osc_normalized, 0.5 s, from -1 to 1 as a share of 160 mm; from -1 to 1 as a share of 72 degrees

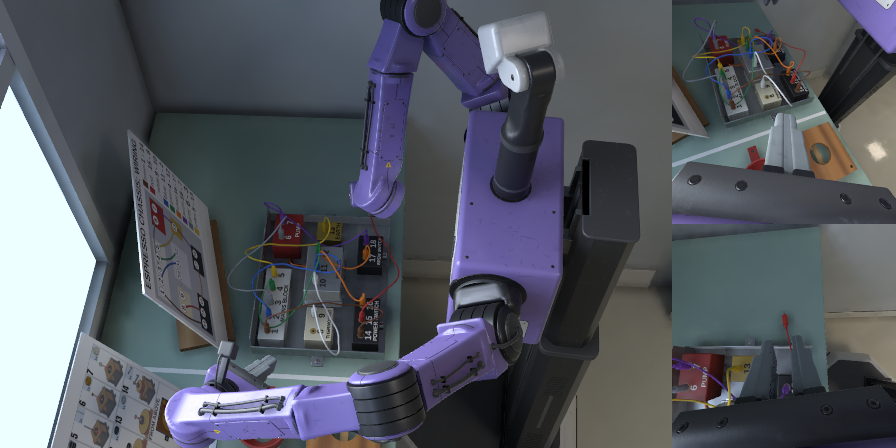R 306 -156 162, 14 -59 -80, -97 -24 0, 19. L 427 292 237, -35 -74 -57, -91 42 0, 0. Base. Camera 164 906 1624, 11 -55 -83, -99 -15 -3

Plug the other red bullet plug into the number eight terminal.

[0.107, -0.397, -0.557, -0.025, -0.003, -0.007, 0.59, 0.000, 0.000, 0.000, 0.000, 0.000, 0.000, 0.99, 0.000, 0.000, 0.000]
